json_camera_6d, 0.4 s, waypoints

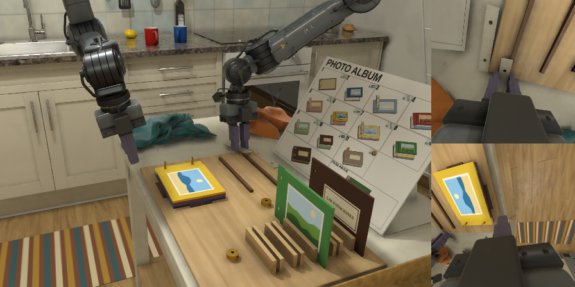R -186 30 880, 19 87 45, -91 33 -25, 0. L 68 6 1101, 5 97 26, -88 16 -44, 21. Base. Camera 1283, 1 -92 -40
{"right": {"position": [-0.186, 0.030, 0.880], "rotation": [0.369, 0.366, -0.855, -0.911, 0.327, -0.253], "gripper": 0.000}, "left": {"position": [0.068, 0.006, 1.101], "rotation": [0.468, 0.204, -0.860, -0.882, 0.165, -0.441], "gripper": 0.021}, "base": [0.000, 0.000, 0.000]}

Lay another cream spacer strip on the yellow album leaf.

{"right": {"position": [-0.187, 0.030, 0.880], "rotation": [0.369, 0.366, -0.855, -0.911, 0.327, -0.253], "gripper": 0.000}, "left": {"position": [0.049, -0.018, 1.076], "rotation": [0.309, 0.242, -0.920, -0.950, 0.114, -0.289], "gripper": 0.000}, "base": [0.000, 0.000, 0.000]}
